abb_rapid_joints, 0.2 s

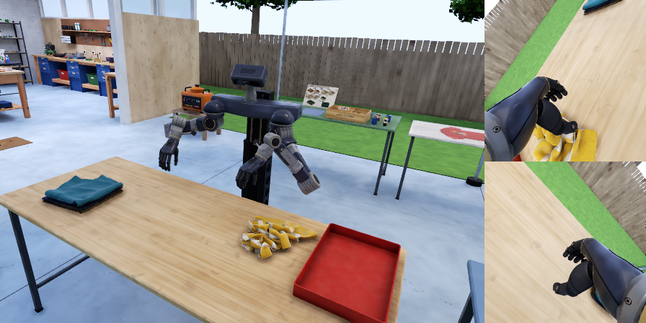R joints 80 73 -72 127 66 -83 32, 405 -262 988, 0 0 -100, 99 14 0, 62, tips 15 9 124, 21 85 125, 4 85 125, -12 86 121, -28 89 109. L joints 58 52 -56 128 63 -100 10, 387 169 988, 0 0 -100, -82 58 0, 61, tips 14 -9 124, 21 -85 125, 4 -85 125, -13 -85 121, -27 -89 109. Torso joints 546. Base. Camera 1582 723 1627, -83 -41 -37, -45 89 4
T_ROB_R: MoveAbsJ [80.3,73.0,-72.4,127.4,65.5,-83.2,32.3], vmax, fine, tool0;
T_ROB_R: g_MoveTo 61.5;
T_ROB_R: Set_thumb [14.7,8.7,124.5];
T_ROB_R: Set_index [21.1,84.9,125.2];
T_ROB_R: Set_middle [3.8,85.4,125.5];
T_ROB_R: Set_ring [-12.4,85.5,121.2];
T_ROB_R: Set_little [-28.0,88.5,109.5];
T_ROB_L: MoveAbsJ [58.2,51.9,-55.8,128.2,63.1,-100.5,10.2], vmax, fine, tool0;
T_ROB_L: g_MoveTo 61.5;
T_ROB_L: Set_thumb [14.5,-8.6,124.5];
T_ROB_L: Set_index [21.0,-85.0,125.2];
T_ROB_L: Set_middle [3.7,-85.1,125.2];
T_ROB_L: Set_ring [-12.9,-85.4,121.4];
T_ROB_L: Set_little [-27.3,-88.5,109.4];
Set_torso [545.7];
Set_base [0.0,0.0,0.0];

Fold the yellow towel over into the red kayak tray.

T_ROB_R: MoveAbsJ [80.4,73.0,-72.4,127.4,65.5,-83.2,32.3], vmax, fine, tool0;
T_ROB_R: g_MoveTo 61.4;
T_ROB_R: Set_thumb [14.8,9.1,124.5];
T_ROB_R: Set_index [21.1,84.7,125.2];
T_ROB_R: Set_middle [4.5,85.2,125.5];
T_ROB_R: Set_ring [-12.4,85.7,121.2];
T_ROB_L: MoveAbsJ [58.1,52.0,-55.8,128.2,63.1,-100.5,10.3], vmax, fine, tool0;
T_ROB_L: Set_thumb [14.6,-9.0,124.4];
T_ROB_L: Set_index [21.0,-84.3,125.2];
T_ROB_L: Set_middle [3.7,-84.9,125.3];
T_ROB_L: Set_ring [-12.8,-84.7,121.4];
T_ROB_L: Set_little [-27.3,-88.5,109.5];
Set_base [-11.7,62.5,-0.5];
